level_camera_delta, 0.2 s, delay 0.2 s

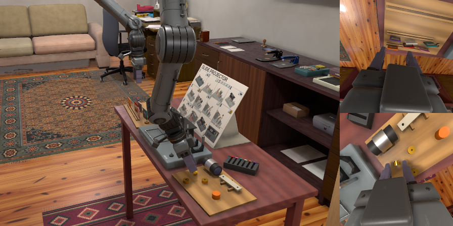R 88 667 1087, 43 90 1, 2 0 -100, 33. L -168 547 1760, 0 100 0, 29 0 -96, 59. Base. Camera 718, 0 39 92, 100 -1 0

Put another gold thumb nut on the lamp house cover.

R500510500500500500500 L500500500 B500500500
